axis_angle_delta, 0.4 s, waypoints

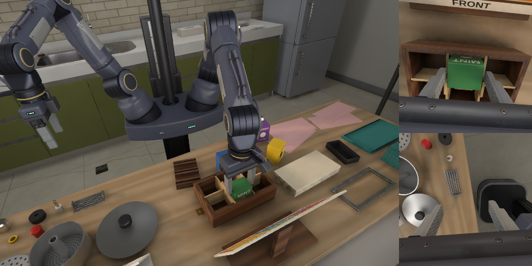R 376 -382 252, 1 0 -100, -100 -8 -1, 76. L 590 113 93, 0 1 -100, 18 -98 -1, 65. Base. Camera 983 -80 599, -79 17 -58, 26 96 -7

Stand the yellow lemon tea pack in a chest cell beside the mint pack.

right position: 0.0 0.0 0.0
left position: -1.7 2.4 3.8; rotation: -0.02 0.02 -1.00 7.1; gripper: 6.9
